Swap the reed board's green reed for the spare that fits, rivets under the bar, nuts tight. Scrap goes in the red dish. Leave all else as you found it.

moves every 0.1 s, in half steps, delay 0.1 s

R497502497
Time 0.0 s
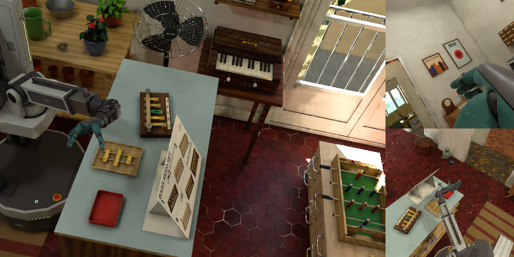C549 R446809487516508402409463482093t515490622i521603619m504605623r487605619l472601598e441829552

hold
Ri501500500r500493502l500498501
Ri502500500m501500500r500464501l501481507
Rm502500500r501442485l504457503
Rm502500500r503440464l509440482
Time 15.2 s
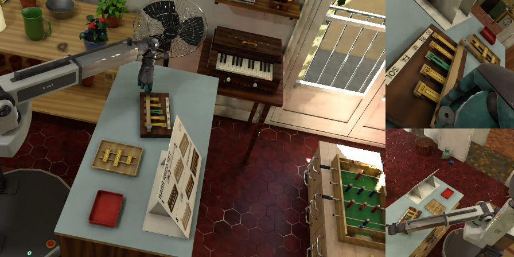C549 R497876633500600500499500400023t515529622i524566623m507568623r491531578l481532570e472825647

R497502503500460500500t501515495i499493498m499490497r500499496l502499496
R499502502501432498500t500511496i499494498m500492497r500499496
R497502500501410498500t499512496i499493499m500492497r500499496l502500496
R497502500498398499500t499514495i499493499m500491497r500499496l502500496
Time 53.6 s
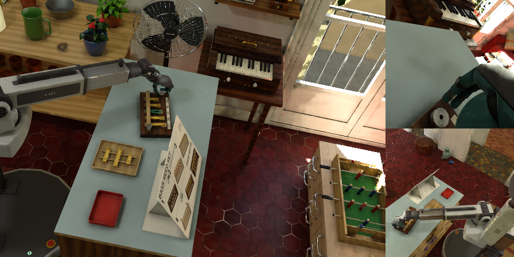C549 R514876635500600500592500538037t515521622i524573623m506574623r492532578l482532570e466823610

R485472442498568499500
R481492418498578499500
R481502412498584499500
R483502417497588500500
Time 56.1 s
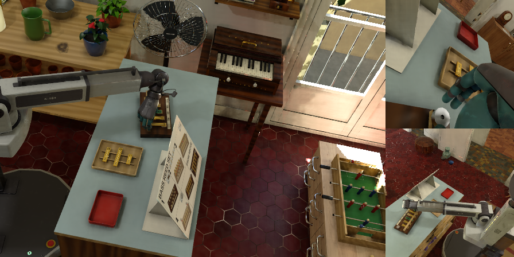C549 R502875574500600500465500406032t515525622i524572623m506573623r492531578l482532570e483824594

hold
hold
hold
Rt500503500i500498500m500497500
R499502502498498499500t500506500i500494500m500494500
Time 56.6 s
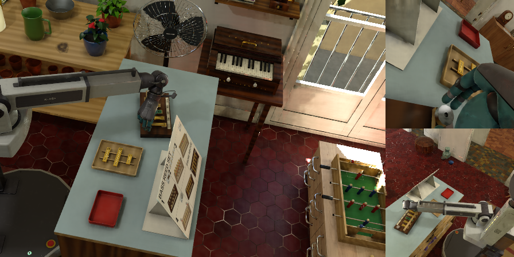C549 R502876574500600500465500406032t515524622i524571623m506571623r492531578l482532571e483824594

Rt500509500i500491500m500494500
R499500502500496500500t500504500i500495500m500495500
R499500502500494500500t500498500i500499500m500495500
R499502502500488500500t500506498i499496499m500497499r500500499l501500499
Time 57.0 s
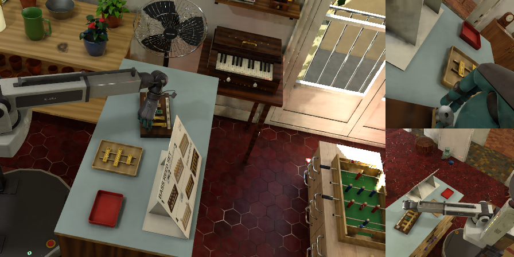C549 R502876574500600500468500405023t515527622i524566623m506566623r492531578l482532571e482824595

R497502503500476500500t501514495i499493498m500495497r500499496l501500497
R497500503500462500500l502499496
R497500503500432500500t501513496r500499496l502499496
R497500500501406498500i499493499m500495499r500499496l502500496
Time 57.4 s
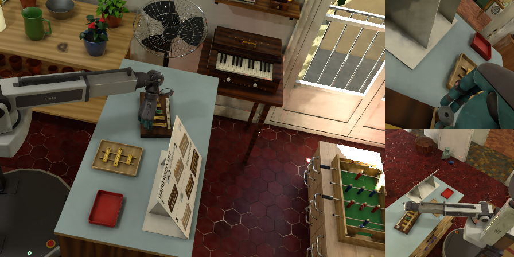C549 R502877574499600500497500400021t515529621i524564623m506565622r492530575l483531566e474824594

R497500500501392498500m500494498r500499496l501499496
R497500500498390499500t501515496i499492499m500493498r500499496l501499496
R497500500500390497500t501517495i499491498r500499496l501499496
R497500500501390498500t501518494m499493497r500499496
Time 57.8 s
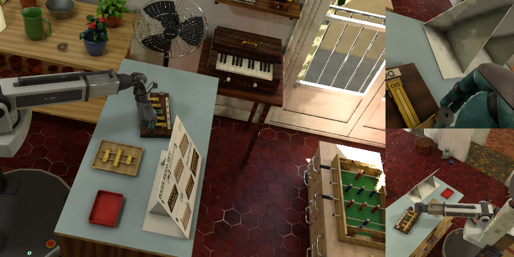C549 R502876574499600500568500427020t516529622i524564623m507564622r492529571l484530561e456824584

R497500500501390498500r500499496l500500498
R497502500501390498500t500518494i498491498r500499496l500501498
R497500500501390498500
R498500499501394498500
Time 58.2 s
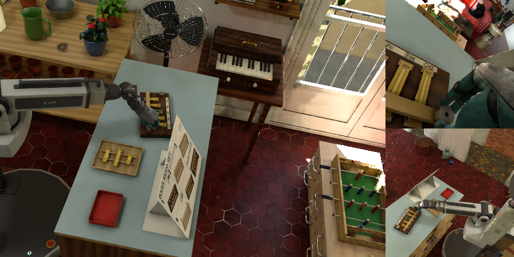C549 R501876574499600499600501498020t516530622i524565623m505565622r492528567l483531558e448823567

R500500500503396500500t500516494r500501498l500500499
R500500500503396500500
R500502500503394500500
R502502501504390501500t499516494i498489497r500501498
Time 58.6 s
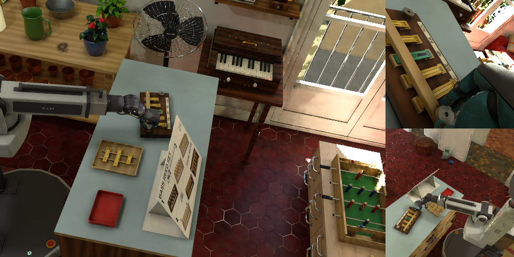C549 R502876574500600498574501567020t517530622i524565623m505565622r492528565l483531557e457823553

R502500501503388503500
R502500501503388503500
R502500501502390501500
R502500501500392503500
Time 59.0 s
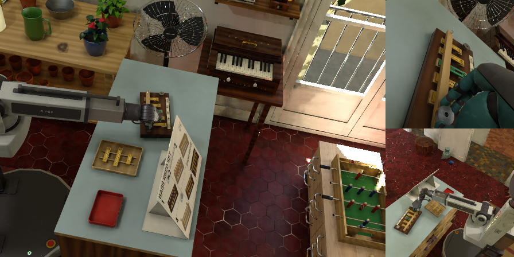C549 R502876574502600499503501600020t516530622i524565623m505564622r493529564l483531556e477823547

R500500503502426504500
R500500503502468504500
Rt497516494m501493498r499500498
hold
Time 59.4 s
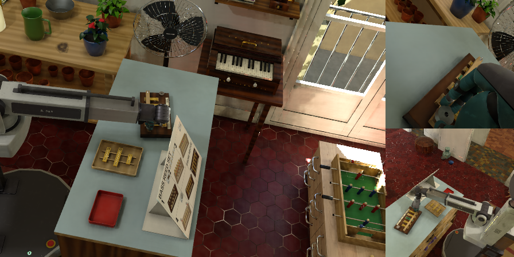C549 R502876574501600500470500595020t516530622i524565623m506565622r492529564l483531556e487824549

Rt498514495i499491498m500494498
Rt500506498i499496499m499497499r500500499
R500500503500502500500t501500500i500501500m499500500r501500500
R500500503500508500500t501500500
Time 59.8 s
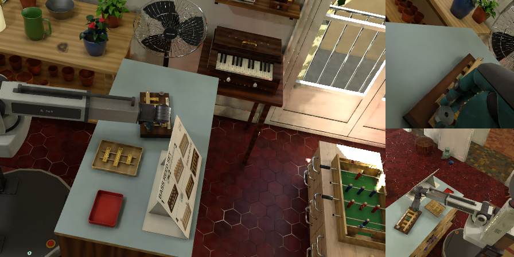C549 R502876574500600500470500595022t516529622i524565623m506565623r492529564l483531556e487824549

R500500503500516500500t501500500i500501500m500501500
R499500502500544500500t500499500i500501500
R499502502500578500500t500498500i499502500m500503500
R496502502500598500500t500496500i499504500m500504500
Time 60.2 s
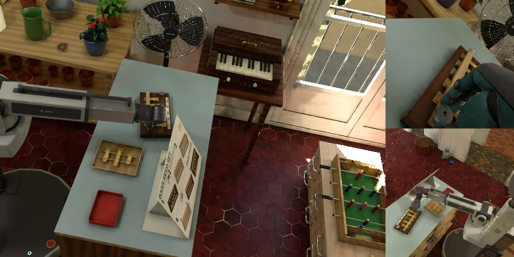C549 R502876574500600500501500600025t516527622i524568623m505567623r493529564l483530556e479824547

R496500502500604500500m500503500
R496500502498604499500t499498500m500502500r499500504l500501504
R496500502500604497500r499501509l500500505
R496502502500604497500m501501500r499501509l499501509
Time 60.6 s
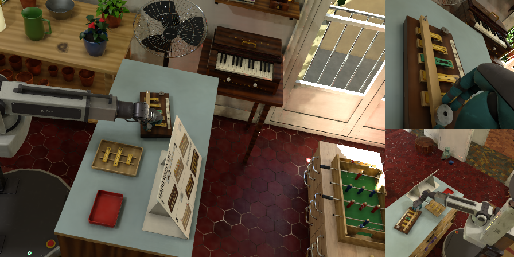C549 R502876574499600500569501573032t516524622i523571623m505570623r492529568l483531560e459823551

R495502503500604497500m501501500r499502508
R496500505498604499500r499502505l499502507
R498500506498604499500m500501500l500501506
R499500504497604497500r500501502
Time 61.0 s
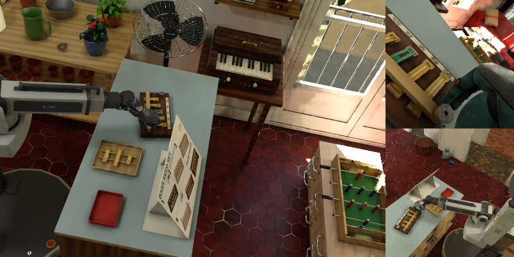C549 R502876574499600501600501507032t516524622i523571623m506571623r491531577l482532568e449823564

R499500504497604497500r500500501l500500502
R499500504497604497500
R500500503497604497500
R500500503497604500500
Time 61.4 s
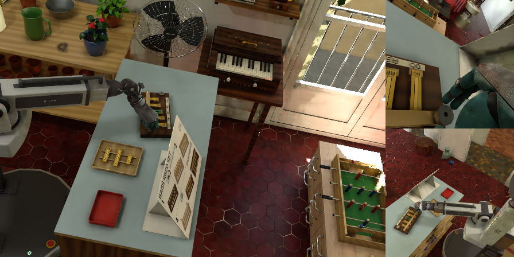C549 R502876574500600501578500438033t516524622i523571623m506572623r491531578l482532570e452824581

R500502503497606500500
R497502503497606500500
R497502503499604502500
R497500503499604502500
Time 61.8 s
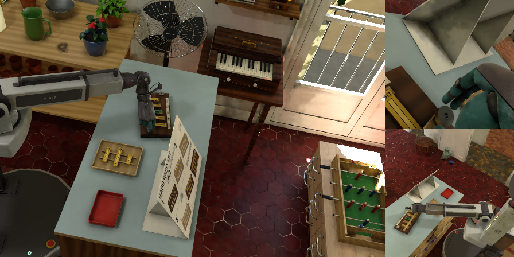C549 R502876574501600501515501401033t516524622i523571623m506572623r491531578l482532570e468824593

R500500503499602502500
R500500503497572503500
hold
R496500502500508503500
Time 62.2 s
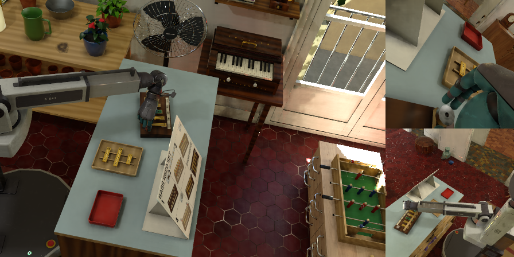C549 R502876574500600499466500406033t516524622i523571623m506572623r491531578l482532570e483824595

hold
R499502502500500500500
hold
Rt499501500i500498500m500499500
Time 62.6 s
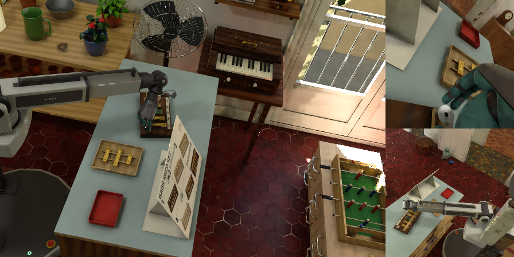C549 R502876574500600500465500406033t516524622i523571623m506572623r491531578l482532570e483824594

Rt499504500i500494500m500496500
R499500502500498500500t500505500m500493500
Rt500505500i500493500m500495500
R499502502500496500500t500504500m500495500
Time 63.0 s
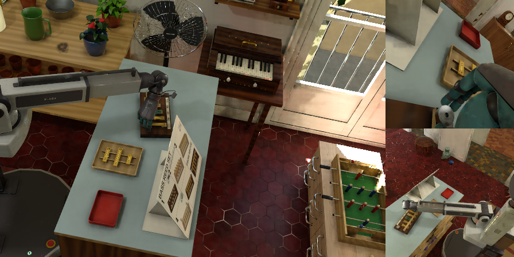C549 R502876574500600500466500406024t515527622i523566623m506567623r491531578l482532570e483824594

R497502503500492500500t500503499i500497499m500499499
R497502503500486500500t501510497i499495499m500496498r500499497l501500498
R497502503500456500500t502516494i499491498m500493497r500499496l502499496
R497500500500422500500t502517494i499490498m500491497r500499496
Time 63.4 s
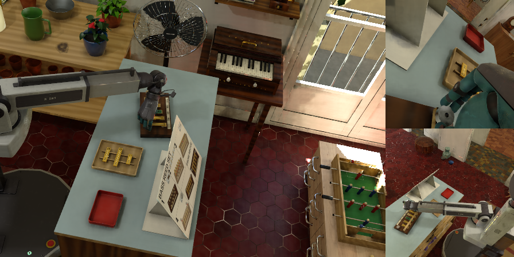C549 R502876574500600500481500402021t515529622i524564623m506566622r491531576l482532568e479824595

R496500502498402499500t502517494i499489498m500491497r500499496l502499496
R497500500500398497500t501517494r500499496l501499496
R497500500501398498500i498491498r500499496l501499496
R497500500500396500500r500499496l501500496
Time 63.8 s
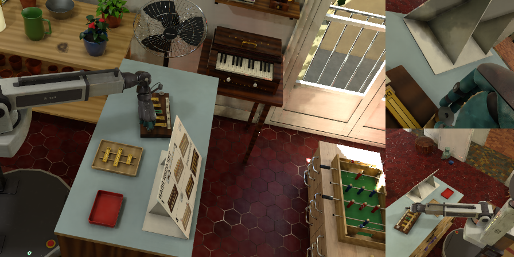C549 R502876574499600500550501413020t516529622i524563623m506564622r492530572l483530563e460824588

R496500502498396499500r500499496
R496500502500396497500t500518494m499493498r500499496l500500498
R497502500501396498500r500499496l500500498
R497500500503398500500
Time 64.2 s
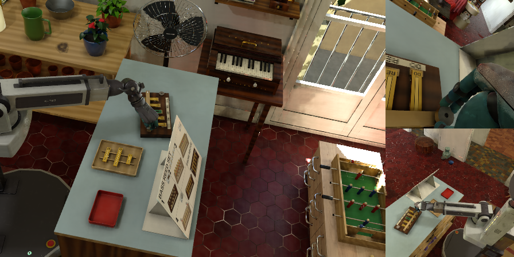C549 R502876574499600499596501471020t516529622i524563623m506564622r492528568l483530559e449823573

R497500500503398500500r500500496l500501498
R498502499501398498500
R498502499501398498500
R498500499503396500500r500501497
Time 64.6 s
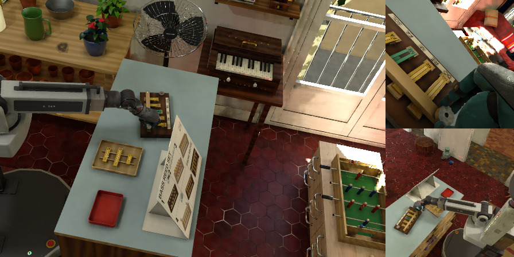C549 R502876574500600498590501543020t516529622i524564623m505564623r492528565l483531556e452823558

R500500500504396501500
R500502500503396503500
R500502500502396501500
R500502500502396501500
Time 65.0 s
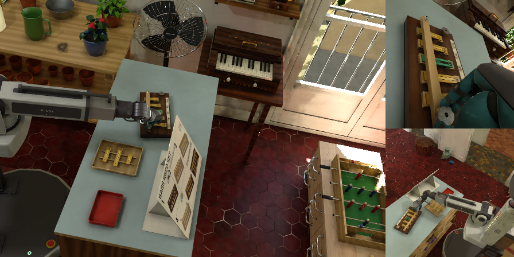C549 R502876574501600499537501593020t516529622i524564623m505564623r492529564l483531556e468823548

R500500500502396501500t498518494
R502500501500398503500
R502500501500430503500
R502500501500470503500
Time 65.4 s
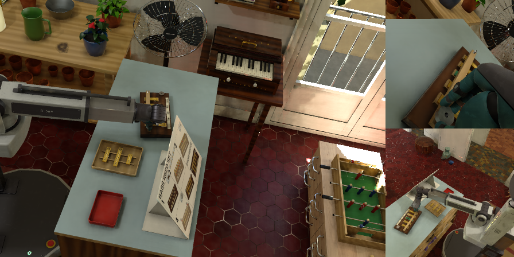C549 R502876574501600500473501596020t516529622i524564623m505564623r492529564l483531556e485823549

hold
hold
Rt499510497i499494499m500496498r500500499
R502502501500504500500t500502500i500499500m500499500r500500499
R502502501500510500500t500499500i500501500m500501500r499500500
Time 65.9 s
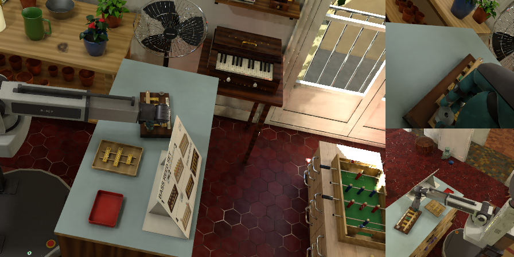C549 R502876574500600500470500595020t515529622i524564623m505565623r492529564l483531556e486824549

R502502501500520500500r499500500
R499502502500550500500t500499500i499500500m500501500r500500499
R499500502500584500500i499501500m500501500r500500499
R497500500500600500500t500496500i499503500m500504500
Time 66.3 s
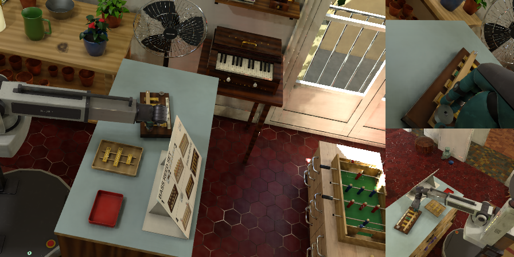C549 R502876574500600499495501600024t515527622i524567623m506566623r492529564l483531556e478823547

R496500502500604500500t500494500i500508500m500505500r500500504l500500502
R496500502500604497500t500496500i500508499r500499506l500500508
R496500502500604497500t500499500i500503499m501502500r500501509l500501511
R496502502500604497500i500499499l500500506
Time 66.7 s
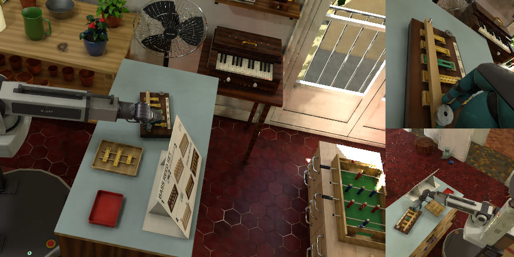C549 R502876573499600500564501577035t515523622i523574623m506571623r492528569l483531561e458823551

R496502505498604499500l500500505
R498500506498604499500i500498500r499501503l500500504
R498500506498604496500
R499500504497604497500r500501502
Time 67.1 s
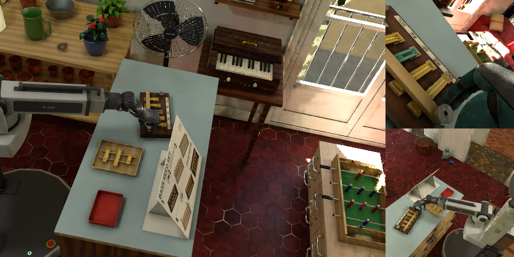C549 R502876574499600501599501513034t515523622i523572623m507571623r492530576l482531568e448823565

R499500504497604497500r500501501l500501502
R500500503497606497500
R499500502498604499500
R499500504497604500500l500501501
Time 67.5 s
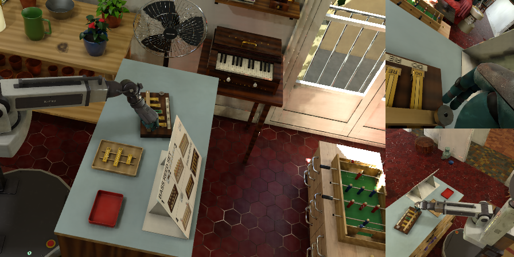C549 R502876574500600501581500442033t515523622i523571623m507571623r491531578l482532570e453824581

R499500504497604500500
R499502504497604500500
R499502502499606502500
R499502502499606502500
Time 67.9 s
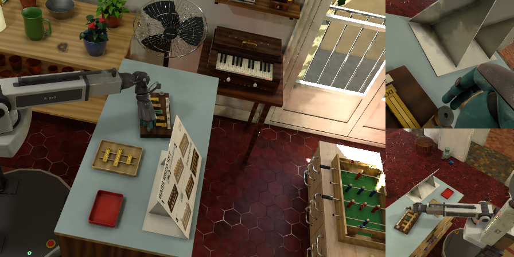C549 R502876574501600501521500402033t515523622i523571623m507571623r491531578l482532570e469824593

R499500502499598502500
R497500503497562503500
R497500503499524504500
R497500503500506503500
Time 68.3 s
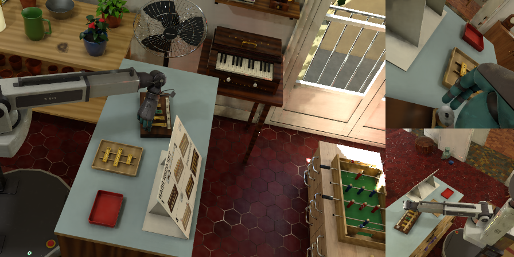C549 R502876574501600500466500406033t515523622i523571623m507571623r491531578l482532570e482824595

R499500502
hold
hold
hold
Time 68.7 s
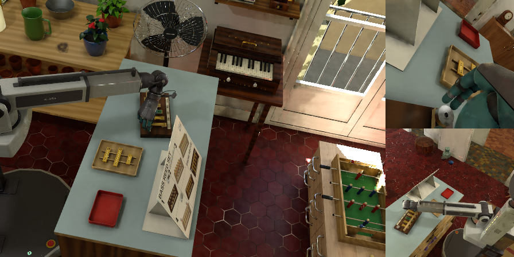C549 R502876574500600500465500406033t515523622i523571623m507571623r491531578l482532570e483824594

R499502502500498500500t500504500i500498500m500496500
Rt500507500i500494500m500494500
R497500503500498500500t500505500i500491500
R497500503498496499500t499505500i500496500m500494500
R497500503498492499500t499501500i500498500m500499500
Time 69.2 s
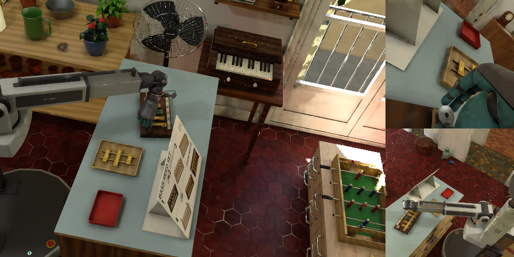C549 R502876574500600500466500406024t516527622i524566623m507567623r491531578l482532570e482824595

R497502503500480500500t500508497i500497499m500496498r500499499l501500500
R499502502500448500500t501513495i499494498m499494497r500499496l501499496
R497502500500418500500i499493498m499493497l502499496
R497500500500402500500t501513496m500493498r500499496l502499496
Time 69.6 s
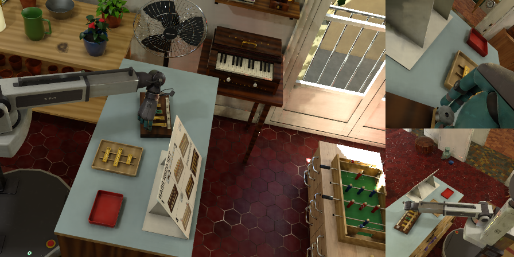C549 R502876574500600500492500400021t516529622i524564623m506565623r491531576l482532568e473824594

R497500500500398500500t501514496i499493499m500493498r500499496l502500496
R497500500501396498500t500516495m500493498r500499496l501499496
R497500500501396498500t500518494i499492498m500492497r500499496l501499496
R497500500500396497500r500499496l500499496
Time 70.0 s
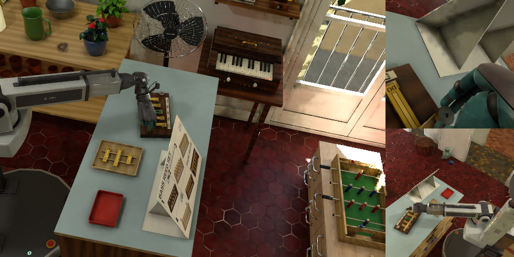C549 R502876574499600500561501421020t516529622i524564623m506564623r492530572l484531562e456824584

R497500500500396497500r500499496
R497500500501398498500r500499496l500500498
R497500500503398500500r500499496l500501498
R497500500503398500500
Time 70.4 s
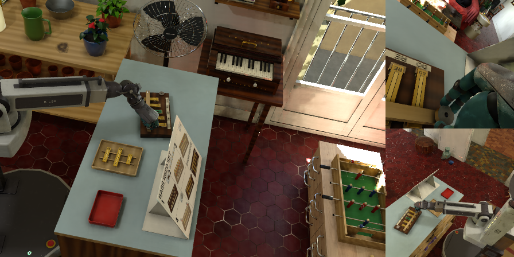C549 R502876574499600499599501483020t517529622i524564623m506564623r492528568l483530559e448823568

R498500499501396498500t499517494i498491498r500500497
R500500500501396498500
R500500500503398500500
R502500501504398501500r500501498
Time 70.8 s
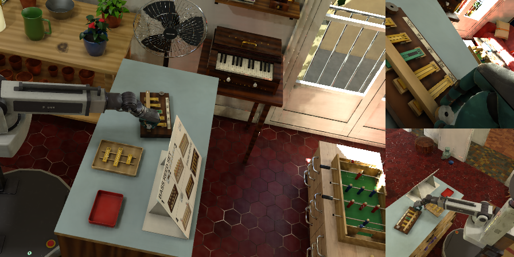C549 R502876574500600498584501555020t517530622i524565623m506565623r492528566l483531557e455823554

R502500501504396501500
R502500501502396501500
R500500503502396501500
R500500503500396503500
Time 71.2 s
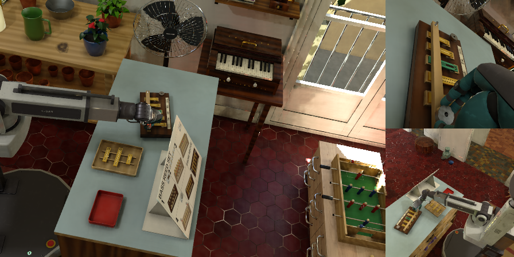C549 R502876574501600499525501597020t517530622i524565623m506564623r492529565l483531557e473823547

R502500501502402504500
R502500501502438504500
R500500503500476503500
Rt497516494r500500498
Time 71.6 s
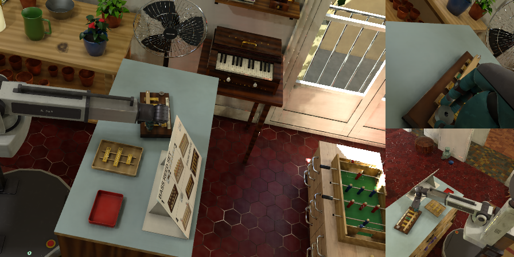C549 R502876574501600500470500596020t517530622i524565623m506565623r492529565l483531557e487824549

hold
Rt498513496i499493499m500494498
Rt500504499i500498500m500498499r499500500
R500500503500504500500t501500500i500501500m500501500r500500501
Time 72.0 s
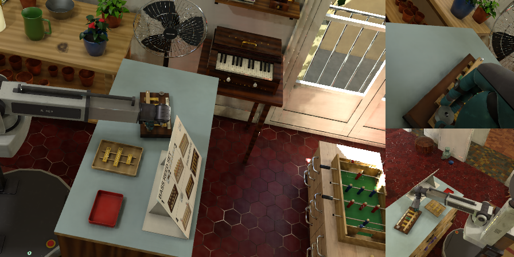C549 R502876574500600500470500595020t516530622i524565623m506565623r492529564l483531557e487823549

R499500502500510500500t500499500
R499502502500520500500i500501500m500501500
R499502502500550500500t500499500i500501500m500501500r500500499
R499500502500582500500t500497500i500503500m500503500
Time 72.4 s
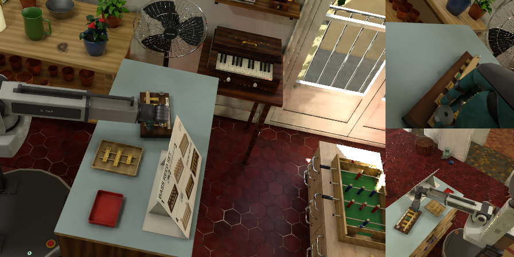C549 R502876574500600500481500598024t517528622i524567623m506566623r492529565l483531557e482824548

R496500502500600497500t499495500i499505500m500505500r500500503l500500502
R496500502500604497500t499496500i500504500r499501505l500499506
R496500502500604497500t499498500i500502500r499501505l499501507
R496502502500604497500t499500500l500500505
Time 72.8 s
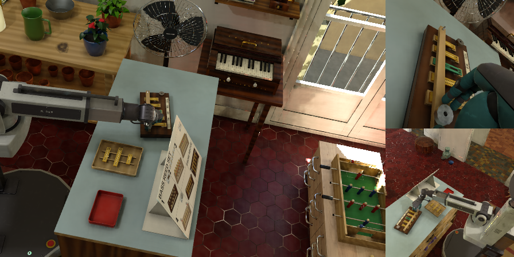C549 R502876574499600500549501587033t516523622i524572623m506571623r492529569l483530561e463823549

R495502503498604499500r500501503l500502508
R496500505498604499500r500501503
R499500504500602497500r500501503l500501506
R497500503498602496500r500501503l500501502
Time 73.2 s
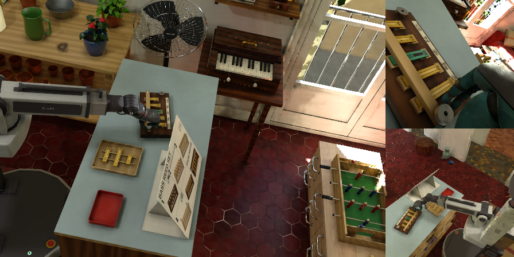C549 R502876574499600500595501531033t515523622i524572623m506571623r492531575l482532568e450823561

R497500503497604497500l500501502
R499500504497604497500r500500502
R499500504497604497500
R499502504497604500500
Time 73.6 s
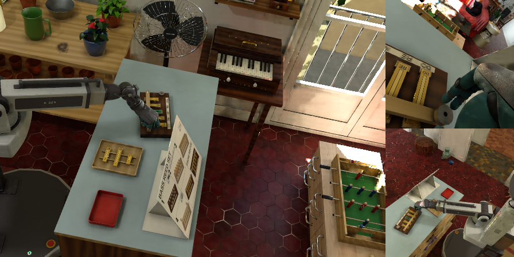C549 R502876574500600501591500458033t515523622i524572623m506571623r492531578l482532570e450823577

R500502503497606500500
R500500503497606500500
R497500503497604500500
R497502503499604502500
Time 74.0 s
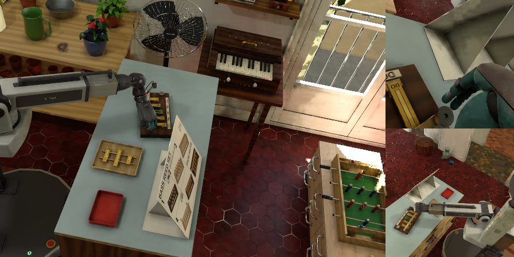C549 R502876574501600501538500407033t515523622i524572623m506571623r492531578l482533570e465824591

R499502502499604502500
R500500503499598502500
R499500504497562503500
R497500503
